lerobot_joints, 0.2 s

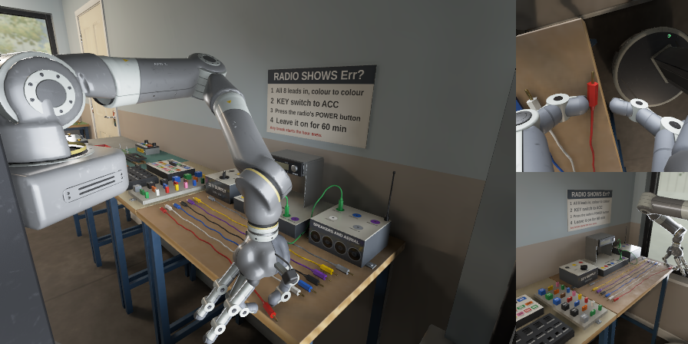R joints 11 82 -60 128 -57 -72 -77, 197 -358 872, 0 -1 -100, -74 68 0, 26, tips 0 -30 158, 30 125 157, 0 20 160, -30 125 157. Torso joints 923. Base. Camera -263 -508 1323, 90 32 -29, 34 -94 1
{"j1.pos": 10.8, "j2.pos": 81.7, "j3.pos": -60.1, "j4.pos": 127.9, "j5.pos": -57.2, "j6.pos": -72.1, "j7.pos": -77.2, "grip.pos": 17, "thumb_x.pos": 0.0, "thumb_y.pos": -29.6, "thumb_z.pos": 157.7, "index_x.pos": 30.3, "index_y.pos": 124.6, "index_z.pos": 156.9, "middle_x.pos": 0.0, "middle_y.pos": 20.1, "middle_z.pos": 160.0, "ring_x.pos": -30.3, "ring_y.pos": 124.6, "ring_z.pos": 157.0, "t1.pos": 922.6, "forward.pos": 0.0, "left.pos": 0.0, "turn_left.pos": 0.0}

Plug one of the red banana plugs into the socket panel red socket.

{"j1.pos": 10.9, "j2.pos": 82.1, "j3.pos": -59.7, "j4.pos": 127.4, "j5.pos": -57.0, "j6.pos": -71.8, "j7.pos": -77.2, "grip.pos": 13, "thumb_x.pos": 0.0, "thumb_y.pos": -24.7, "thumb_z.pos": 157.9, "index_x.pos": 30.3, "index_y.pos": 124.3, "index_z.pos": 157.1, "middle_x.pos": 0.0, "middle_y.pos": 18.8, "middle_z.pos": 160.0, "ring_x.pos": -30.3, "ring_y.pos": 124.6, "ring_z.pos": 156.9, "t1.pos": 922.6, "forward.pos": 0.1, "left.pos": 0.0, "turn_left.pos": 0.0}
